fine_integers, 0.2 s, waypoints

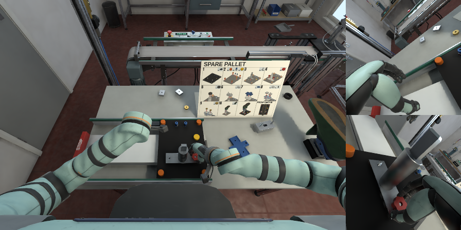R 295 -94 89, -1 7 -100, 86 51 2, 26, tips 12 18 105, 20 56 106, 5 57 105. L 371 120 190, 0 0 -100, -94 -35 0, 52, tips 12 -7 104, 17 -72 105, 3 -72 105. Base. Head 0 54. Camera 75 -1 718, 57 0 -82, 0 -100 0
29463,-9372,8852,-15308,-26861,-867,2570,1244,1847,10452,1993,5613,10570,529,5742,10549,37102,11958,18984,-25766,17972,52,5188,1235,-708,10439,1745,-7157,10518,323,-7156,10523,0,0,0,11,9481

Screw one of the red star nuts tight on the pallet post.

29510,-9460,8941,-21197,-22546,-774,964,1341,3351,10050,1912,4745,10317,530,4951,10201,37057,11966,19009,-25760,17967,52,5161,1235,-737,10438,1742,-7164,10519,328,-7226,10517,-4,-8,-1,14,9480
